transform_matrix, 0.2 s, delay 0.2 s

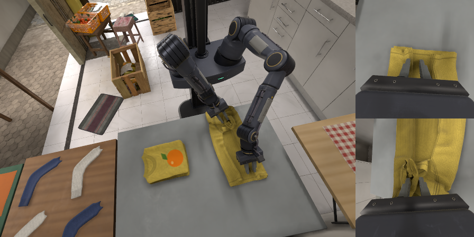R 411 6 49, 37 38 -85, 15 -93 -34, 23. L 710 36 28, 52 4 -85, 2 -100 -3, 24. Base. Camera 866 -241 911, -53 -1 -85, 20 97 -14
right matrix: 0.915 0.155 0.373 0.411 0.003 -0.926 0.378 0.006 0.404 -0.345 -0.847 0.049; gripper: 0.023
left matrix: 0.852 0.023 0.523 0.710 0.005 -0.999 0.037 0.036 0.524 -0.029 -0.851 0.028; gripper: 0.024
base: 0.000 0.000 0.000

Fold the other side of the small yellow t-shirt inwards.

right matrix: 0.931 0.099 0.352 0.407 0.007 -0.968 0.251 -0.030 0.366 -0.231 -0.901 0.082; gripper: 0.029
left matrix: 0.858 0.007 0.514 0.697 0.006 -1.000 0.003 0.031 0.514 0.001 -0.858 0.065; gripper: 0.030
